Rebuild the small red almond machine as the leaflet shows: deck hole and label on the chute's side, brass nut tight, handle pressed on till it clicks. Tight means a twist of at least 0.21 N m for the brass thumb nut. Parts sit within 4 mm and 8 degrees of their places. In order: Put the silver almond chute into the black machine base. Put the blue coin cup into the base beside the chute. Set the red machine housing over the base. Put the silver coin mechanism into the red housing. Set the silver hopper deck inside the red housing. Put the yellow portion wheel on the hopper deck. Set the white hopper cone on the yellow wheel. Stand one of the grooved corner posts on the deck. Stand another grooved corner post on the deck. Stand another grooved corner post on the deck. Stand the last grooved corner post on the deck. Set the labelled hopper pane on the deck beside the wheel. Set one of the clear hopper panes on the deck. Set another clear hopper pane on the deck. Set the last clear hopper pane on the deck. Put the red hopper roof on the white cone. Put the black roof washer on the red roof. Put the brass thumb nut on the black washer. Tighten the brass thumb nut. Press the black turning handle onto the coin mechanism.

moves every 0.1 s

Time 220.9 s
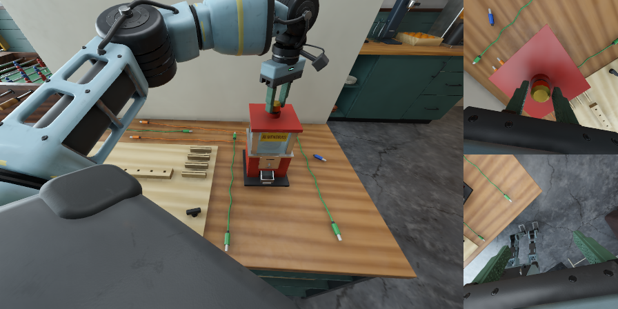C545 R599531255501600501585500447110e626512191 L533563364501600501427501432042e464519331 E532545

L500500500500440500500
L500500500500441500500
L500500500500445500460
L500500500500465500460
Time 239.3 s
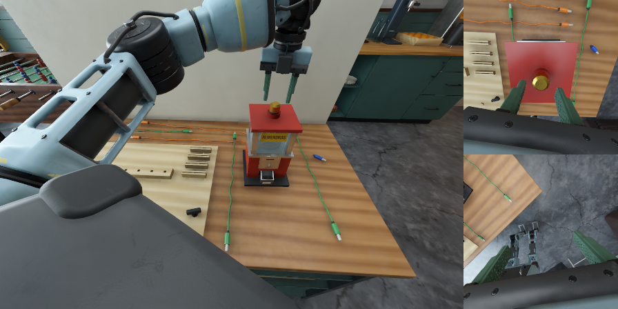C545 R600531255501600501585500447110e626512191 L532556363500600499597499478059e465522332 E532545

L467490473491493502500e463488504
L456505463488491502500e448495507
L452517460487490502500e443505507
L454522460486490502500e444511504
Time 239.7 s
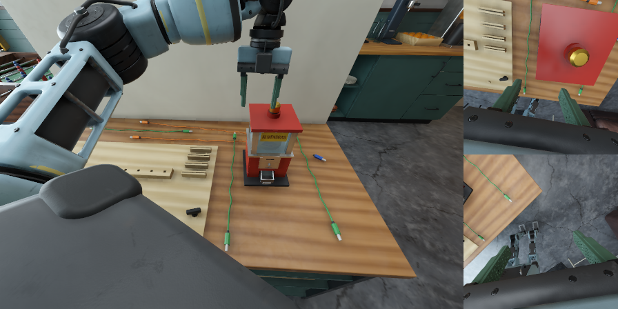C545 R600531255500600501585500447110e627512191 L516556349499599485599499489066e445519335 E532545

L457529462486491501500e447518502
L460534464487491501500e451522500
L462538465488491501500e453525497
L463541467489492500500e455527494
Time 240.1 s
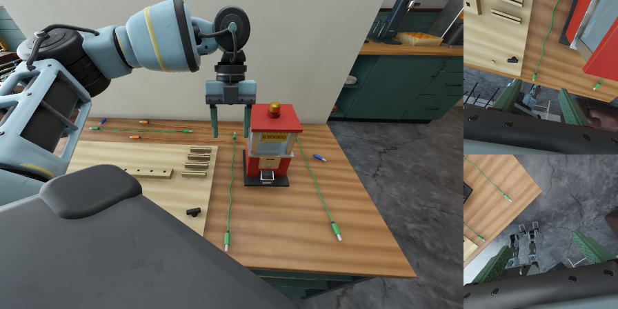C545 R600531255500600501585500447110e626512191 L499570333501594467600500503066e424528334 E532545

L466543470490492499500e457528491
L467547471490493499500
L469548473490493499500
L471548474491493499500
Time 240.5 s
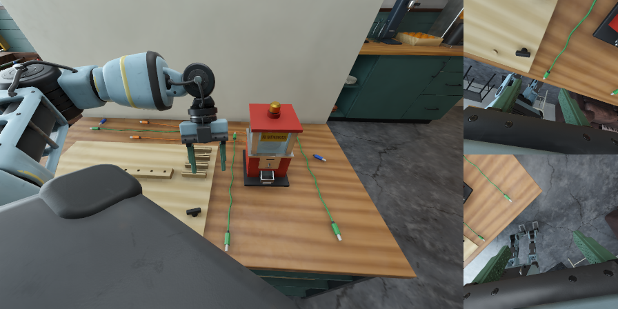C545 R600531255501600501585500447110e626512191 L485589321507589455599499514066e406540330 E532545

L473549475492494499500
L475549477493495499500
L480545483494496499500
L486537488496497500500
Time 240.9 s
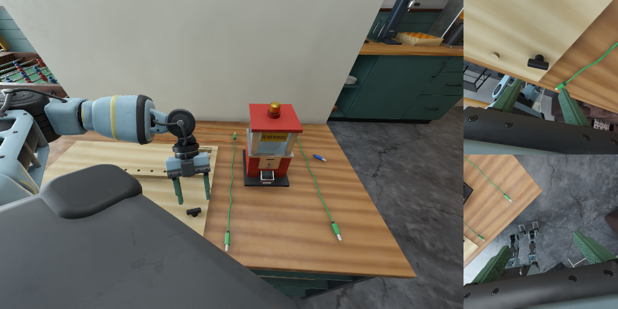C545 R600531255501600501585500447110e627512191 L474610312512583446598500522066e395548323 E532545

L493522494498498500500
hold
hold
hold
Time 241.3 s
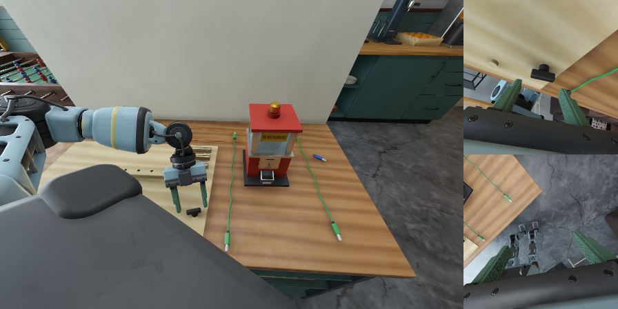C545 R600531255501600501585500447110e626512191 L473616310513582445597500523066e394550322 E532545

hold
L500508500e503499502
L500515500
L500518501
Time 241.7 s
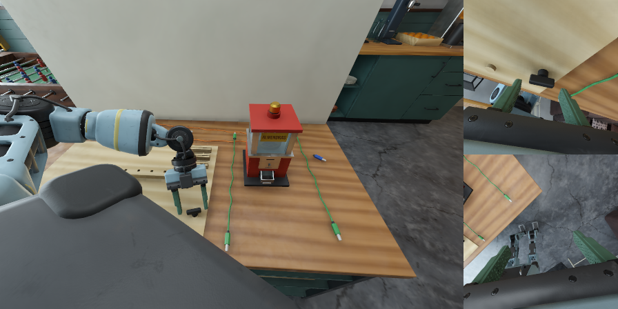C545 R600531255501600501585500447110e626512191 L473619310513582445597500523066e395550323 E532545

L500517500
L500510500500501499500
hold
hold
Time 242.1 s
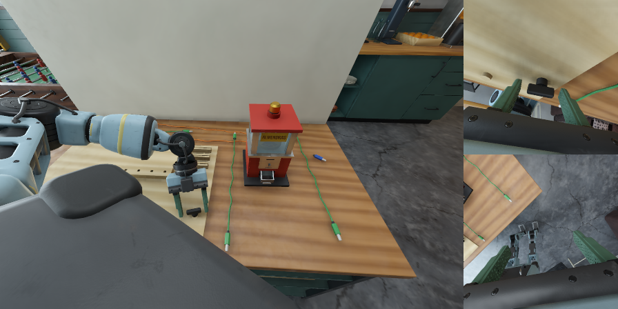C545 R600531255501600501585500447110e627512191 L473624310513582444597500522066e396552323 E532545

L500500500500499500460
L500500500500500500460
L500500500500500500460
L500500501500500500460
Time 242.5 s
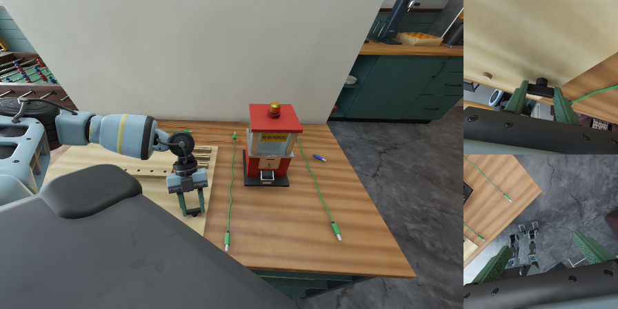C545 R600531255501600501585500447110e626512191 L473624310513582445597500523043e395552323 E532545

L500500500500500500490
L500500500500500500490
L500500500500500500490
hold
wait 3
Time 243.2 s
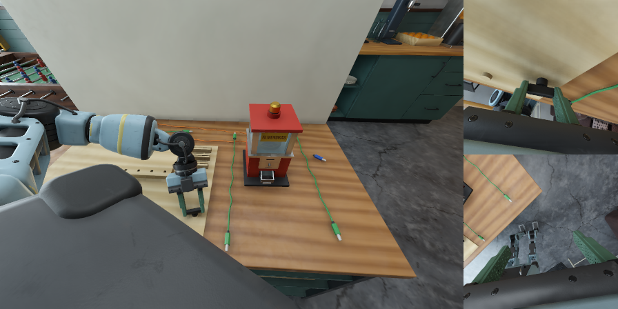C545 R600531255501600501585500447110e627512191 L473624310513582444597500523043e395552323 E532545

L500494500
L503489501502500501500
L518489507513502503500
L534492513524504505500
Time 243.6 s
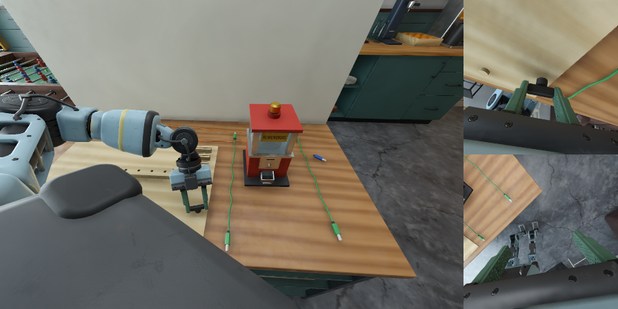C545 R600531255501600501585500447110e627512191 L478620312510589455598500521043e398551325 E532545

L546492517531505505500e548487527
L550491519533505505500
L550490519534505505500
L549489518535505504500
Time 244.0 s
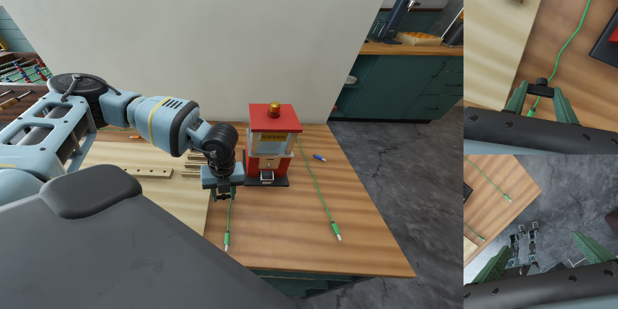C545 R599531255501600501585500447110e626512191 L498616320500600501599500513043e421545336 E532545

L547488514535505503500
L544487510535504503500
L542486509535504503500
L541485510535505502500e575488488
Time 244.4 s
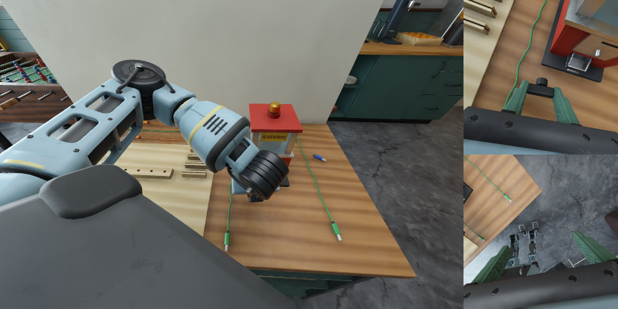C545 R600531255501600501585500447110e626512191 L517610325497586551600499507043e453540338 E532545

L542484512535505501500
L542485515533505501500e565487477
L530495524523504501500e545487480
L517502532513502501500
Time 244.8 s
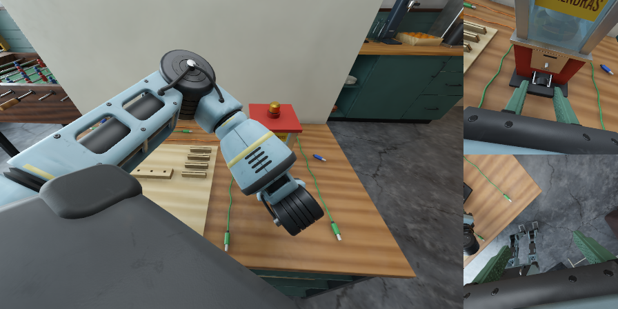C545 R600531255500600501585500447110e626512191 L532605334500559581600499500043e479534330 E532545

L505505524505501500500
hold
L499501501500500500500
hold
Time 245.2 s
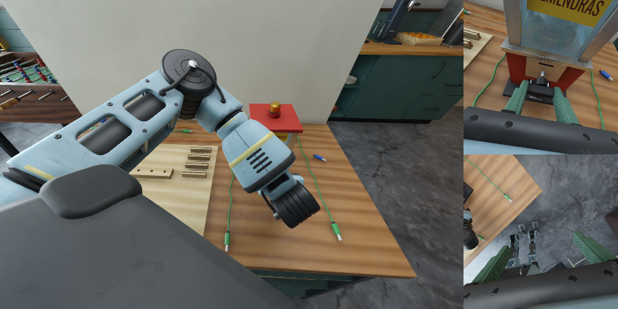C545 R600531255501600501585500447110e626512191 L533606338501556583600499500043e480534329 E532545

hold
L500500504
L500500507
L500500509500499500500
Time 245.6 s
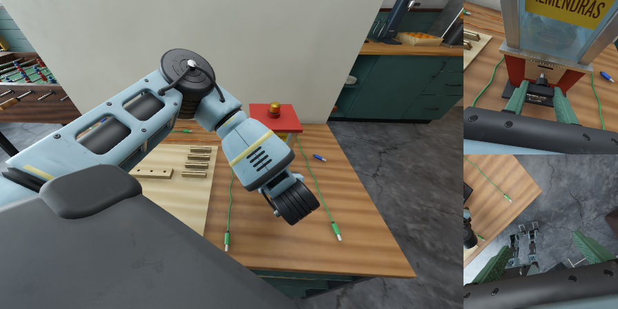C545 R600531255501600501585500447110e626512191 L533606339500557582600499500043e479534329 E532545

L500500508
L500500505
hold
hold
hold
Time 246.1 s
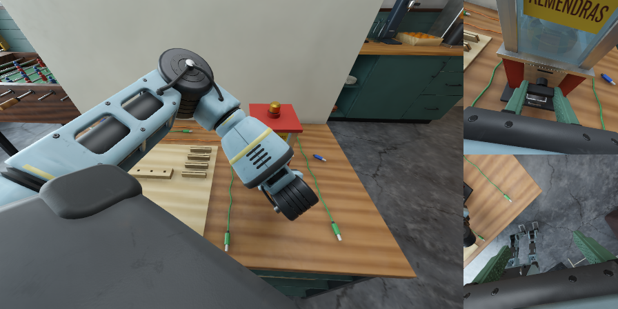C545 R600531255501600501585500447110e626512191 L533606341500557582600499501043e478534330 E532545

L500499504
L500499507
L500500508
L500500510
